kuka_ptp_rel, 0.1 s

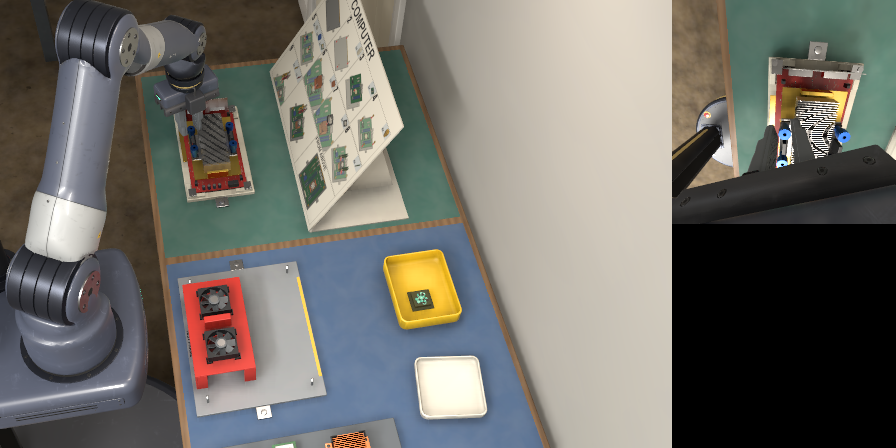R joints -60 44 81 0 54 -51, 304 425 878, 0 0 -100, 93 35 0, 20. Torso joints 484. Base. Camera 236 -845 2269, 17 57 -80, 98 -21 6

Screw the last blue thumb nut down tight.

PTP_REL {A1 0.08, A2 -0.09, A3 0.33, A4 0.19, A5 -0.34, A6 -13.05}
